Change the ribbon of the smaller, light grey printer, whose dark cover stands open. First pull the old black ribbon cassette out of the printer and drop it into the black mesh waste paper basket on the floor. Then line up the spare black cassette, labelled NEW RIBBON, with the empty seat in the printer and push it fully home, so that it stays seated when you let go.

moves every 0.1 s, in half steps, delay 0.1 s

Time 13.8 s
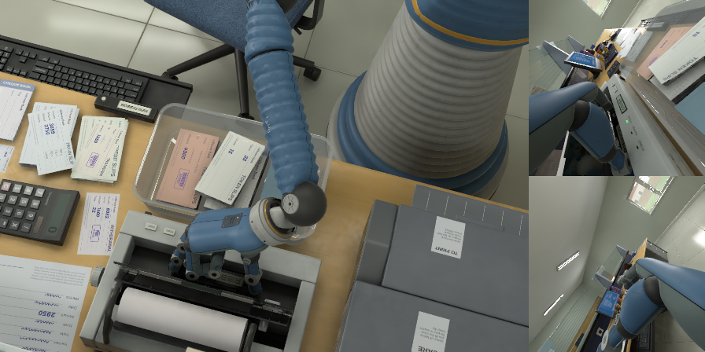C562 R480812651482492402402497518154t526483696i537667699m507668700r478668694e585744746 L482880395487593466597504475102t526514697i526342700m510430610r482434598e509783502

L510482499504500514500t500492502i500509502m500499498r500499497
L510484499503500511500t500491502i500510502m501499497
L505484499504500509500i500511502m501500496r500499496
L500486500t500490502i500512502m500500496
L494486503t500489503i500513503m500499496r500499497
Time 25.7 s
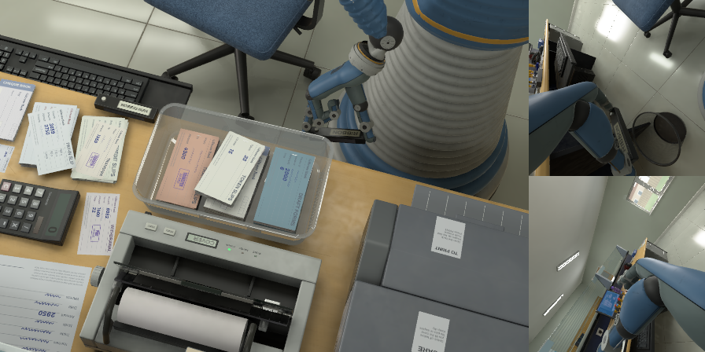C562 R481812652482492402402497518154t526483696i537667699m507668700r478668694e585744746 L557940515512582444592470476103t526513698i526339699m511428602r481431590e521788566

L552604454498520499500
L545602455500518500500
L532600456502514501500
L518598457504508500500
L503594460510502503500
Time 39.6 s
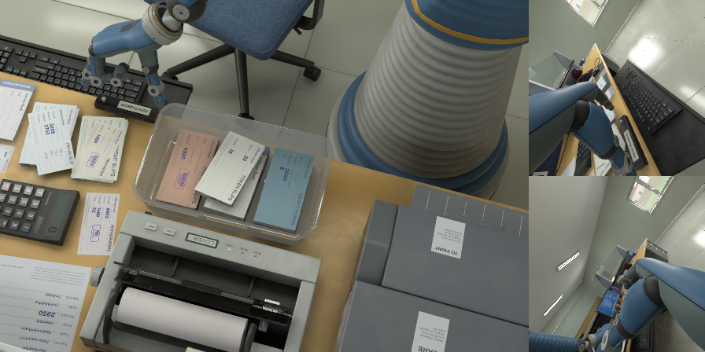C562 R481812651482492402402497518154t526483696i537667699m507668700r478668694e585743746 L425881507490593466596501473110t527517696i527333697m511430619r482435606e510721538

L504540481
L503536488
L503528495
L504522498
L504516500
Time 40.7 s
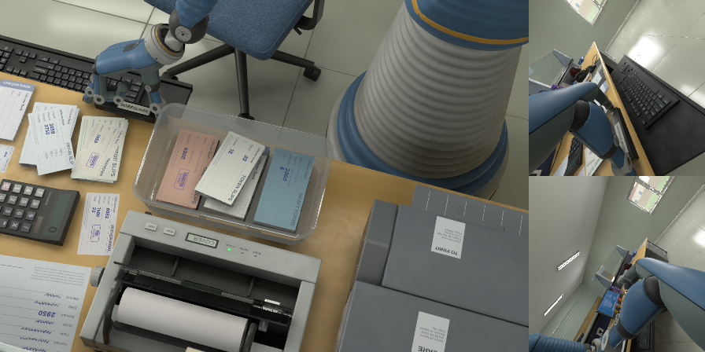C562 R481812651482492402402497518154t526483696i537667699m507668700r478668694e585743746 L425892504489593465596501473110t527517696i527333697m511430619r482435606e507732536

hold
Lt500497502i500505502
Lt501494503i501508503m500500497r500500497
Lt501491503i501512503m500501495r500500495
Lt500490503m500501495
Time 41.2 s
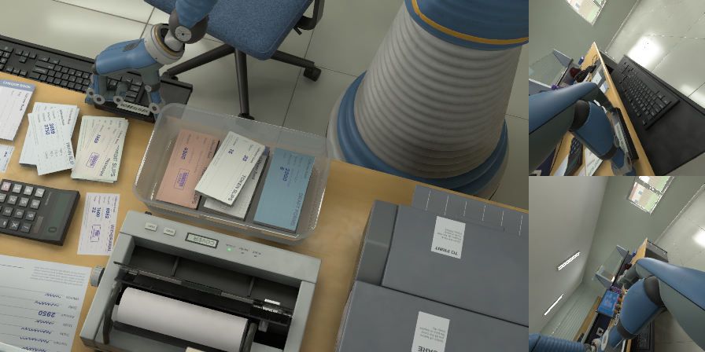C562 R481812651482492402402497518154t526483696i537667699m507668700r478668694e585743746 L425892504489593465596501473104t527515697i526340699m511430618r482435605e507732536

Lm500500495r500500495
Li500510502m500500495r500500495
Lm500500495
Lm500500495r500499496
Lm500500495r500499496
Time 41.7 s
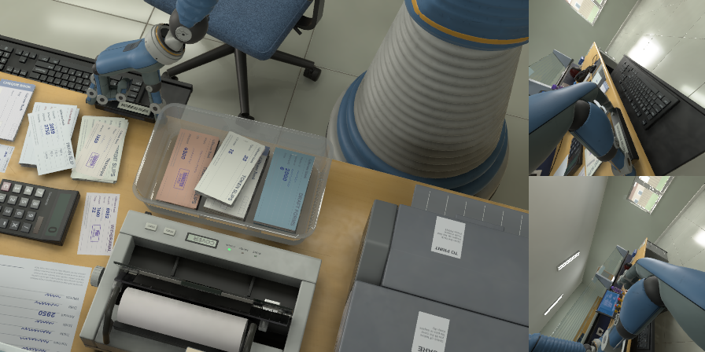C562 R481812651482492402402497518154t526483696i537667699m507668700r478668694e585743746 L425892504489593466596502473102t527514697i526341699m511431609r482435597e507732536

Lm500500495r500499496
Lm500499496r500499496
L503496499
Lm500498497r500498498
hold
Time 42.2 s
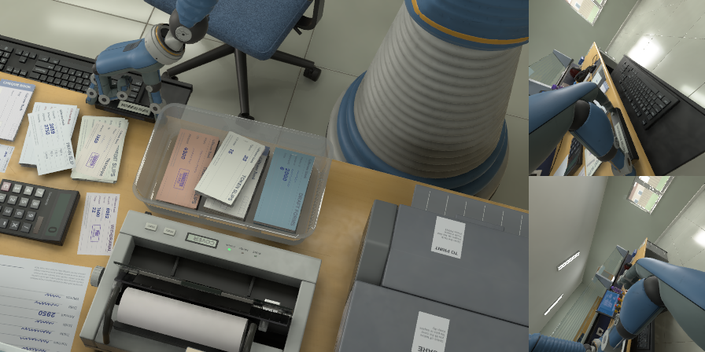C562 R481812651482492402402497518154t526483696i537667699m507668700r478668694e585743746 L425892504489593465596501473103t527514697i526341699m511430603r482433591e507732536

L503496499r499498499
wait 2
L503492499
L503488499
L502480501
L502470501
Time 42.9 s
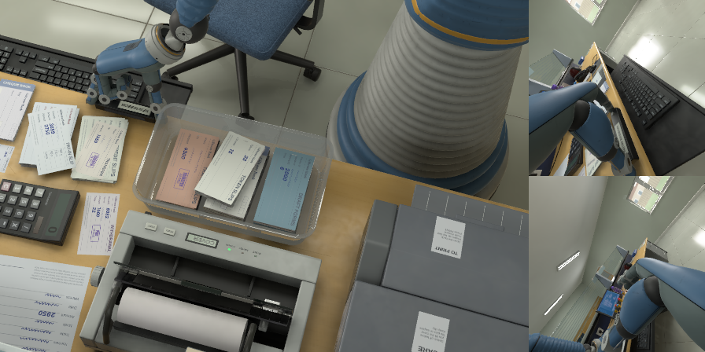C562 R481812651482492402402497518154t526483696i537667699m507668700r478668694e585743746 L425892503489593465596501473103t527514697i526341699m511428601r481431590e507732536

L502454501
L503440499
L503424499
L502414497499498497500
L506410490
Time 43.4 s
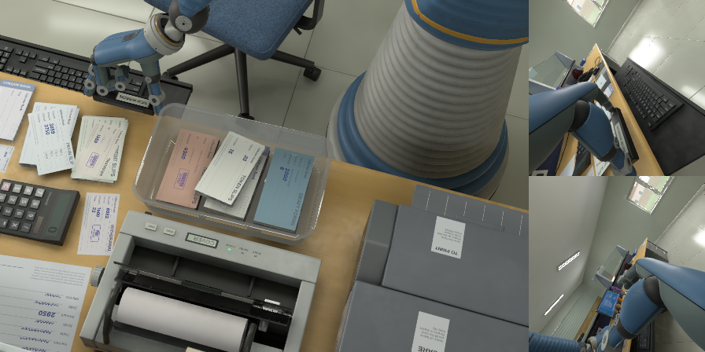C562 R481812651482492402402497518154t526483696i537667699m507668700r478668694e585743746 L425882504488593465596502473103t527514697i526341699m511428601r481431590e510723536

L513414478
L521426459
L530442441
L540462424
L547478407t499491502
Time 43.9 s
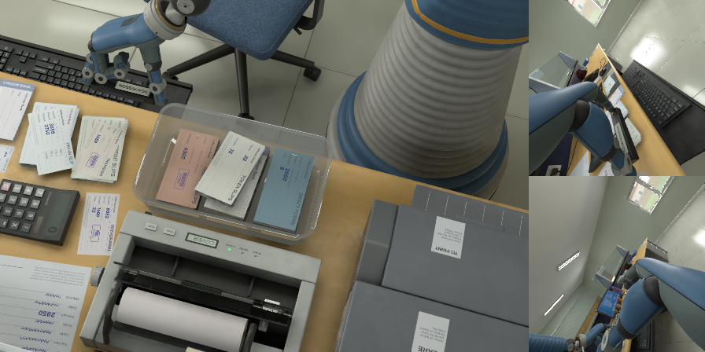C562 R481812651482492402402497518154t526483696i537667699m507668700r478668694e585743746 L428865498489593465596501474103t527514697i526341699m511428601r481431590e515706530

L555494393
L559504384
L562508379500500500500
L563508380
L563506380500498500500
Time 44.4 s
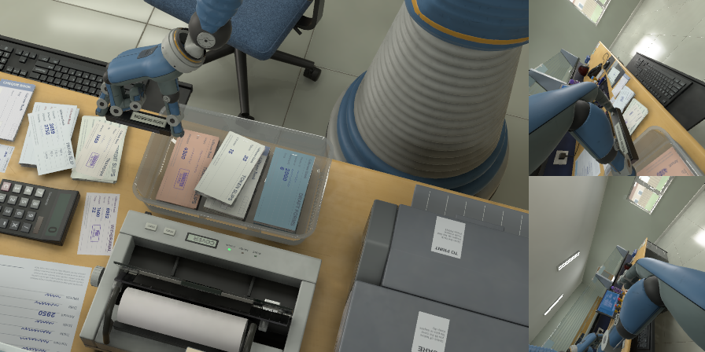C562 R481812651482492402402497518154t526483696i537667699m507668700r478668694e585744746 L439863475489593465596501473103t526514697i526341699m511428601r481431590e517701509

L562504381
L564504382
L564502382500498500500
L565502385e532514401
L566502383e537514406
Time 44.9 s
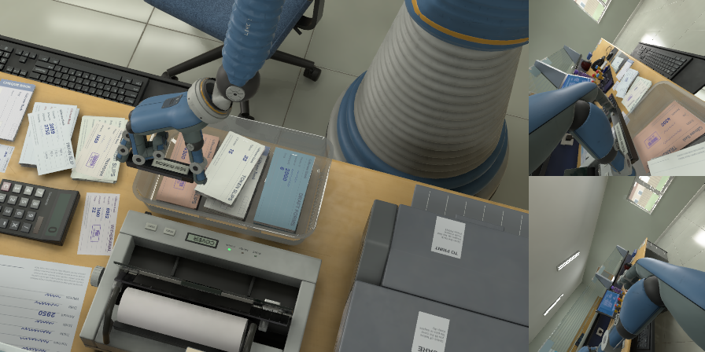C562 R481812651482492402402497518154t526483696i537667699m507668700r478668694e585744746 L453865447489593465596502473103t526514697i526341699m511428601r481431590e523701483

L566502383e540516408
L566500383
L566500383
L565500385
L562500393
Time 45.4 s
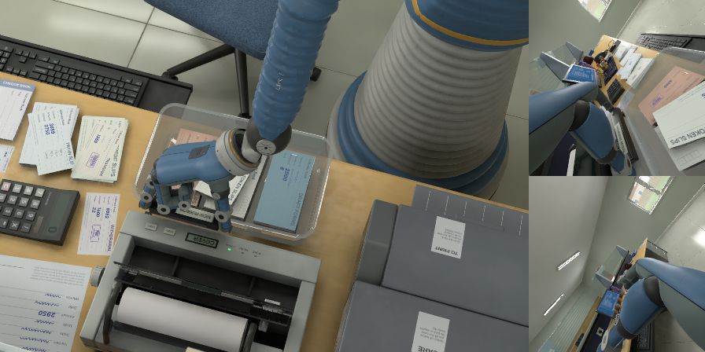C562 R481812651482492402402497518154t526483696i537667699m507668700r478668694e585744746 L467866421489593466596502474103t526514697i526341699m511428601r481431590e535703460

L556498403499496502500
L547498419
L539498433
L528496452
L519496467
